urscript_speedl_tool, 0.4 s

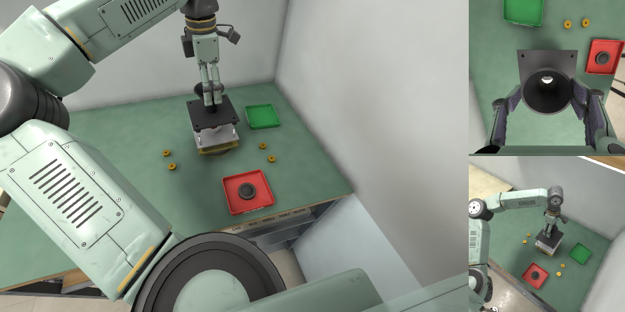R -70 299 466, 0 100 0, 31 0 -95, 81. Base. Head -15 52. Camera 520, 0 79 62, 100 0 0

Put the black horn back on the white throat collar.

speedl(in_tool([0.000, 0.000, 0.011, 0.00, 0.00, 0.00]), a=5)
rq_move(98)
set_base([0.000, 0.000, 0.000])
set_head([0.00, 0.00])
